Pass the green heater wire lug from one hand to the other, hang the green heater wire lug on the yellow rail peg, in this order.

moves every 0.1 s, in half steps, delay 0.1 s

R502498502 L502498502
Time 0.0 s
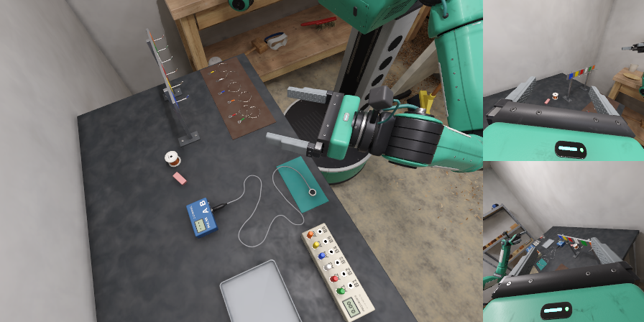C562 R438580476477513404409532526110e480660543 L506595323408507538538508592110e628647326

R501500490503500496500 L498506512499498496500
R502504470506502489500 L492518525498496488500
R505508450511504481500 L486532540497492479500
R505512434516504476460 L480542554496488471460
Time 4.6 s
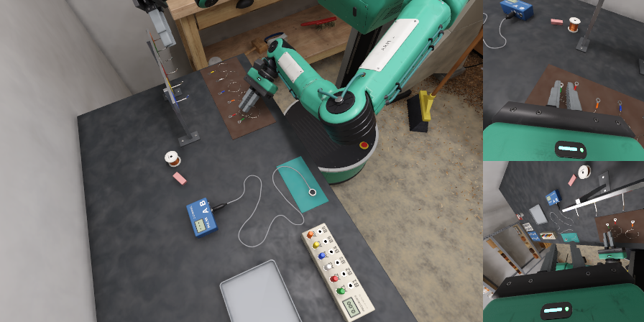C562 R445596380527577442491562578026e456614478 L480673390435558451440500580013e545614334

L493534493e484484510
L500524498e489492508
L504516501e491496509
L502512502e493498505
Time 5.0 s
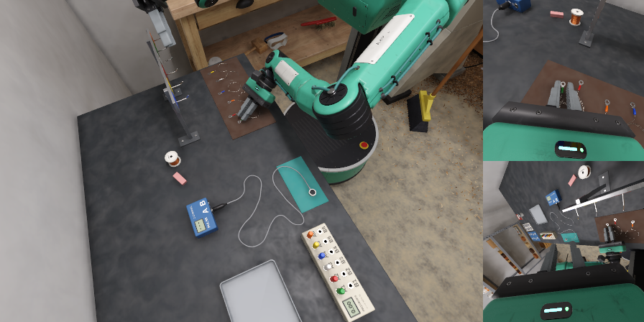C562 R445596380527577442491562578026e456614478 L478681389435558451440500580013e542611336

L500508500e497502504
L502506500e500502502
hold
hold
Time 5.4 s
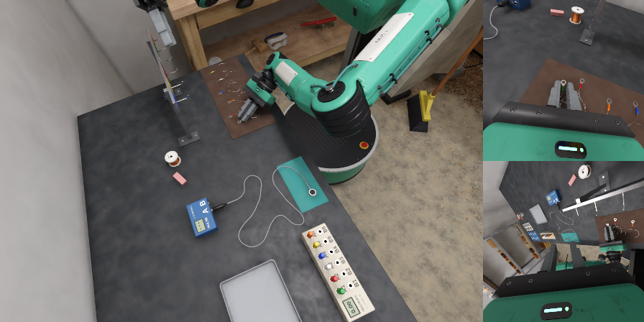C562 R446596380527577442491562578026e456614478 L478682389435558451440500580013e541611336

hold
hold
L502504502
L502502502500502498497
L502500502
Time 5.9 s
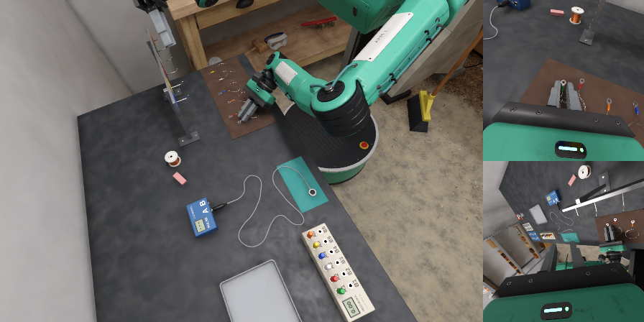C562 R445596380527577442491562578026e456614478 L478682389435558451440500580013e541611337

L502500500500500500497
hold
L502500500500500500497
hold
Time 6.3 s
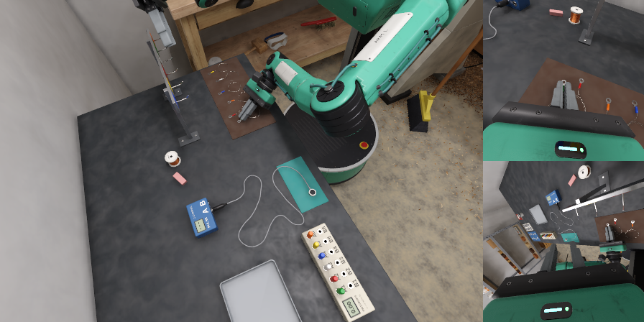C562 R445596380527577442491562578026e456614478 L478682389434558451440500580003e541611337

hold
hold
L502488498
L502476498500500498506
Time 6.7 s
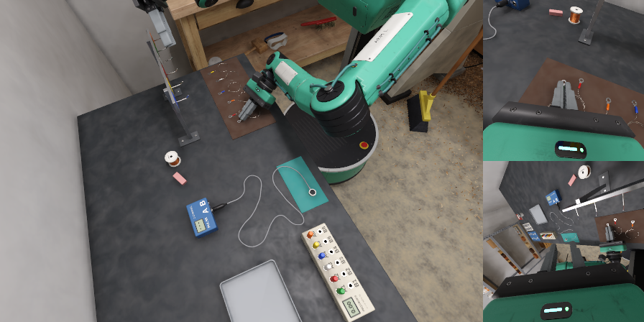C562 R445596380527577442491562578026e456614478 L478682389434558452440500580003e541610337

L502468500
L502468502
L500470502
L502476502500498502506
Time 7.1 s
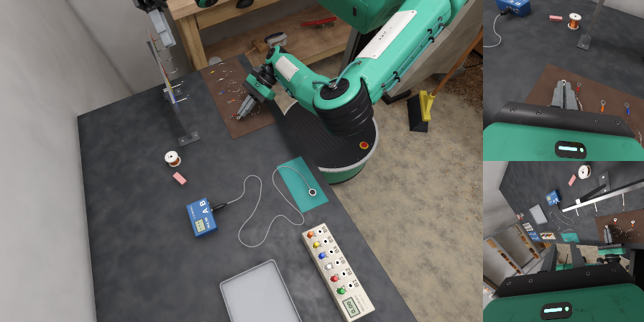C562 R445596380527577442491562578026e456614478 L478675389435558452441500580003e541607335

L502488500
L502496500498500500500
hold
hold
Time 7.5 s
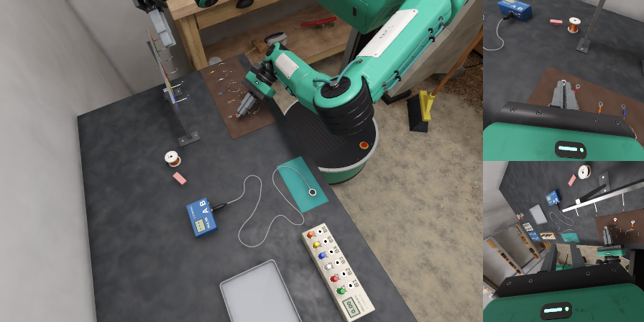C562 R445596380527577442491562578026e456614478 L478673389435558451440500580003e541606335

hold
hold
hold
hold
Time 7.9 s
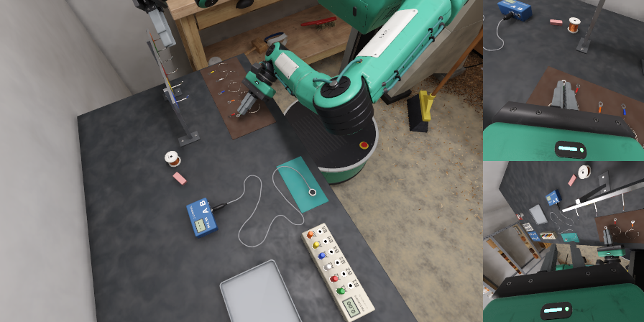C562 R445596380527577442491562578026e456614478 L478673389435558451440501580003e541606335

hold
L511498495
L520498491e510494489
L524498489e512492486
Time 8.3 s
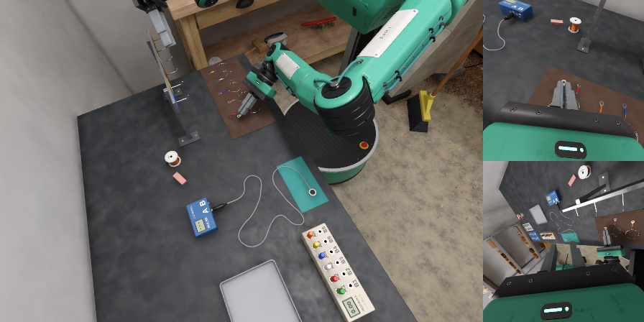C562 R445596380527577442491562578026e456614478 L479673388435558451440501580003e542606334

L524498489
L522498491
L519498493
hold
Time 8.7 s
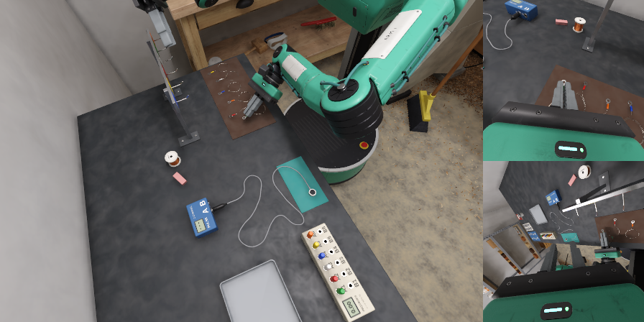C562 R445596380527577442491562578026e456614478 L484673386435558451440500580003e544605332

L504498499
hold
hold
hold
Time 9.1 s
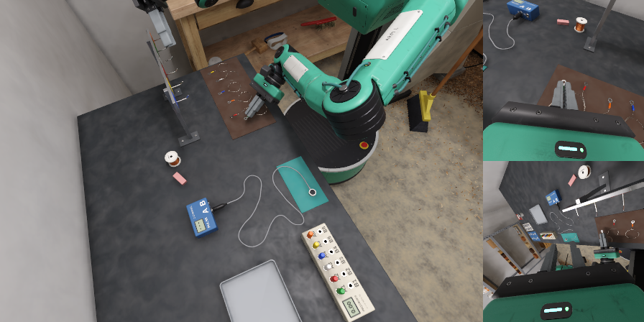C562 R445596380527577442491562578026e456614478 L485673385435558451440500580003e545605331

R507504509497494506500
R512512518492486511500
R515518524488478516500
R518520527483474518500
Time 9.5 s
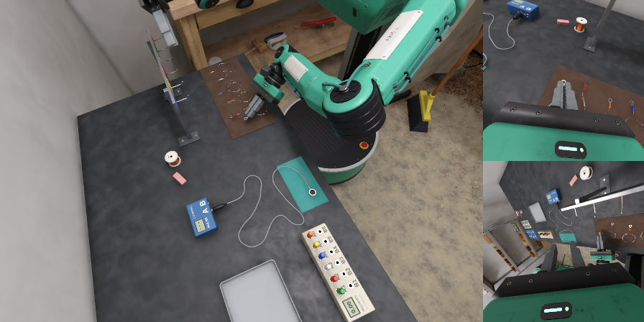C562 R447598382527576441482564575026e456616480 L485673385435558451440500580003e545605331

R520522529483472518500
R520524529485472518500
R518524527483472520500
R518522527483472520500
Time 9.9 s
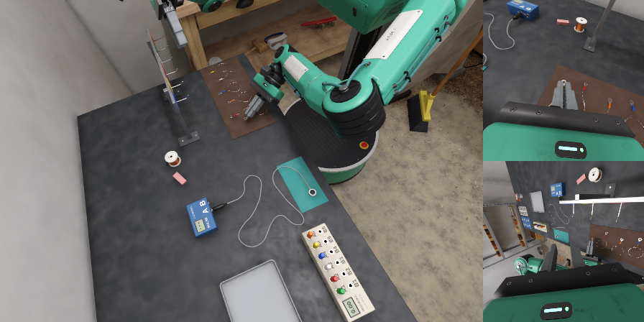C562 R451603388529573438458568560026e456624487 L485673385435558451440500580003e545605331

R520522529485472518500
R520522529485472518500
R520524529483472520500
R520524527483472520497e512536526
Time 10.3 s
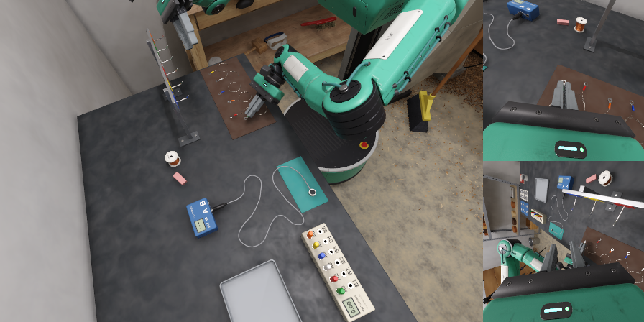C562 R454608394531570436440567543026e457632495 L485673385435558451440500580003e545605331

R520526527483472518500e515536524
R519528525485472518497
R519528523485472518500
R521530523483472520497
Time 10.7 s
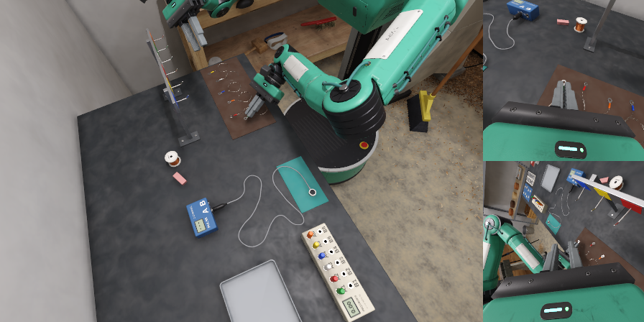C562 R458614399535567434423561521020e460639501 L485673385435558451440501580003e545605331

R519534521483472520500
R519536519483472518497 L502498500
R520540517485472518500
R520542513485472520497
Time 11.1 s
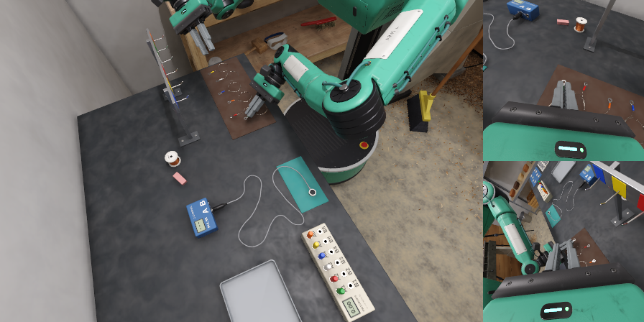C562 R462623404540563434413548493014e463646508 L485673385435558451440501580003e545605331

R521546511483472520500
R519550509483472518497e524534516
R519552507485474518500e525532512
R520554503485474520497e525528512
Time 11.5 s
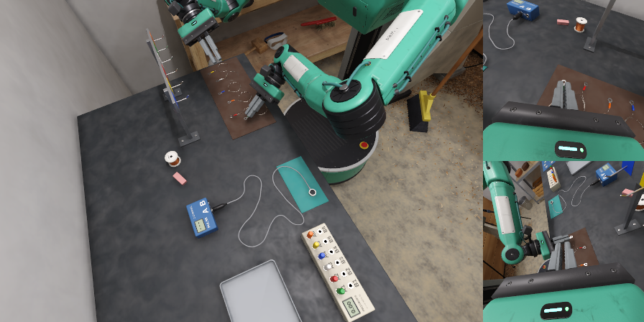C562 R466634406545561435411533469006e467652513 L485673385435558451440501580003e545605331

R520558501483472520500
R520560501483472518500
R522568499483472520500
R527574496485474520500
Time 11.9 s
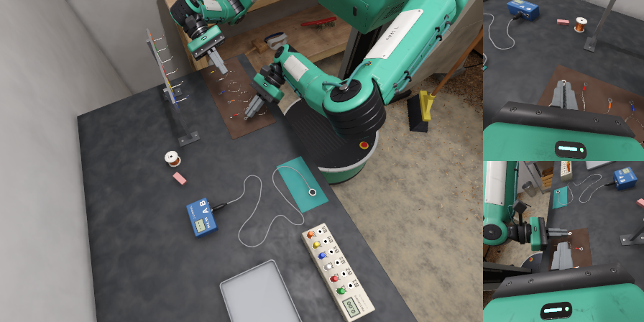C562 R470647406549560437416515448000e473658516 L485673385435558451440501580003e545605331

R534582491488478516500
R539586483490484511500e537536497
R535576481495490505500
R531560482
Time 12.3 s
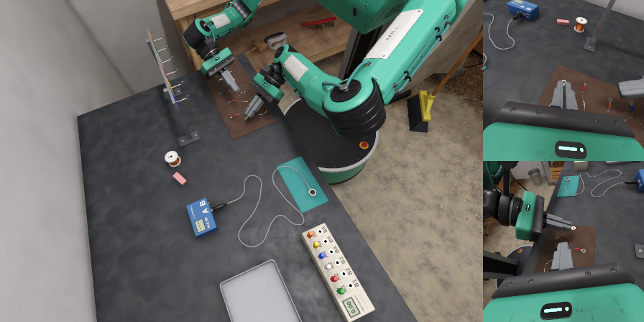C562 R477665404552560439424501435000e480665517 L485673385435558451440501580003e545605331

R522540487500500502500
R515526492
R507510495
hold
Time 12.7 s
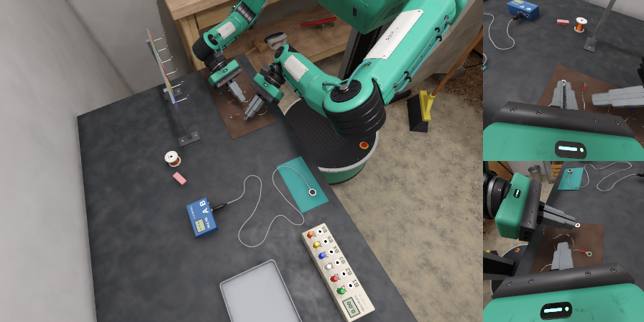C562 R481674401552561440424500435000e484668517 L485673385435558451440501580003e545605331

R502498500
hold
R502498502
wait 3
R509512495
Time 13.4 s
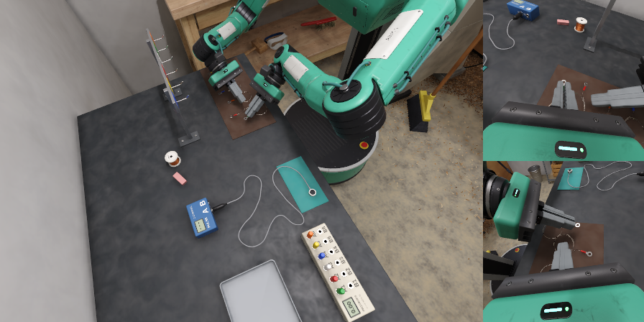C562 R481674401552561440424500435000e484669517 L485673385435558451440501580003e545605331

R516528488
R518534486498502500500
R513530492
R507522497
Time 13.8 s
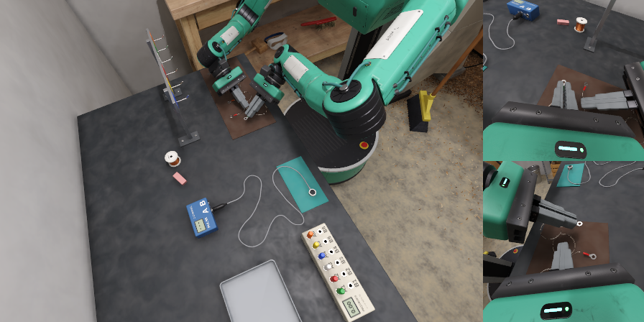C562 R484680399552560439424500435000e486670516 L485673385435558451440501580003e545605331

R504518501
R502514500
R502510500
R502504500500500500500
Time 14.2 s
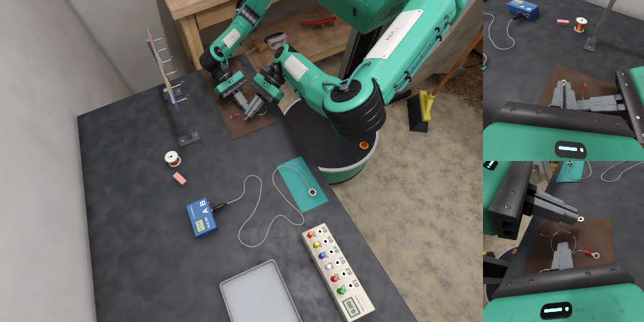C562 R484683398552560439424500435000e488672516 L485673385435558451440501580003e545605331

hold
hold
L507498495
L512498490
L514498488
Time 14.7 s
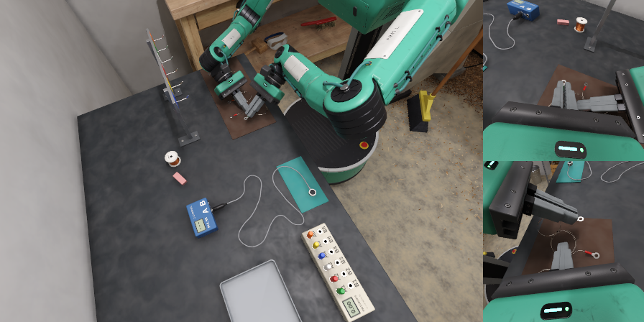C562 R484683398552560439424500435000e488672516 L485673385435558451440501580003e546605331

L516498490
L516498490
L514500488e510488489
L514500488e505482493
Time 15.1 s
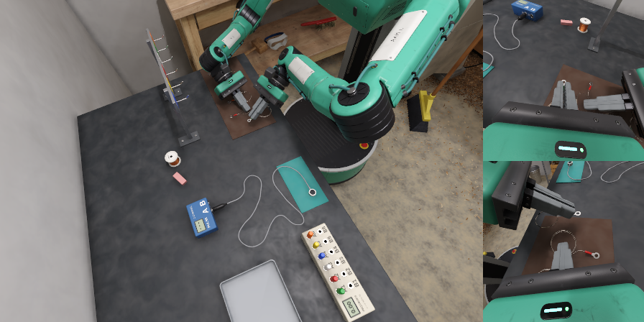C562 R484683398552560439424500435000e488672516 L488673382435558451440500580003e549605328

L513498492e505486493
L509498495e505494495
hold
hold
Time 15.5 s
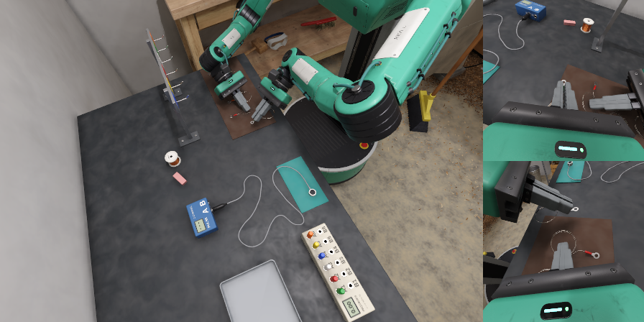C562 R484683398552560439424500435000e488672516 L490673380435558451440500580003e550602327

hold
R502498500e503504492
R500492500
R500484500
R499474504
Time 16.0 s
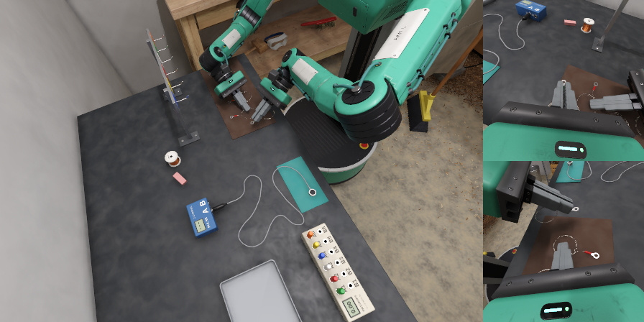C562 R484683398552560439424500435000e488672516 L490673380435558451440501580003e550602327

R499468508
R497466508
R497472506
R497478506
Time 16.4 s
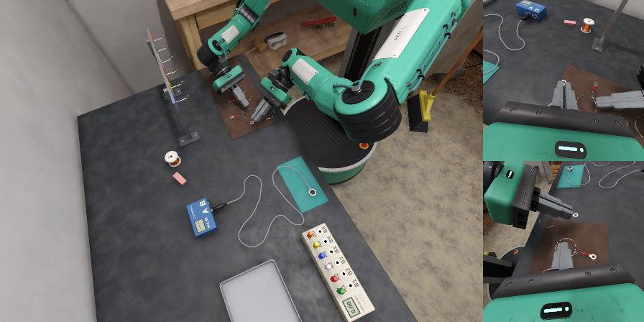C562 R483677399551560439424500436000e486670516 L490673380435558451440501580003e550602327

R499488504
hold
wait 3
R500500500
hold
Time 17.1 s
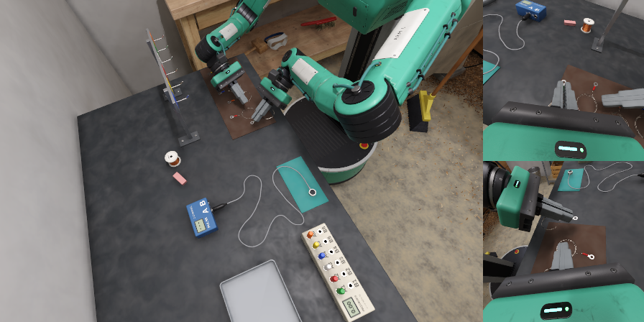C562 R483674400552560439424500435000e485670516 L490673380435558451440501580003e550602327

hold
hold
R500484502505506495500 L502490498498502500500
R496466501510514489500 L503482496496504497500
